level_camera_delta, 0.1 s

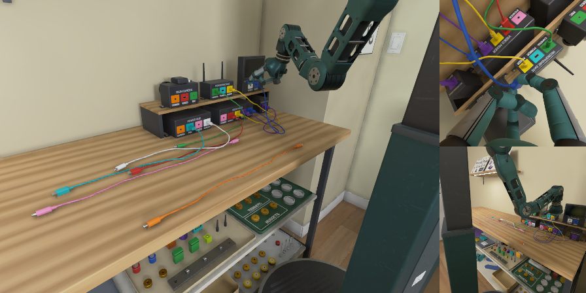R 150 190 1087, -68 60 41, -59 -79 18, 27, tips 0 30 107, 16 9 152, -16 9 152. Base. Camera 370, 0 42 91, 100 -1 0

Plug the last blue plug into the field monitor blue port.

R545502548495520499485t500500499i480489488m519490489
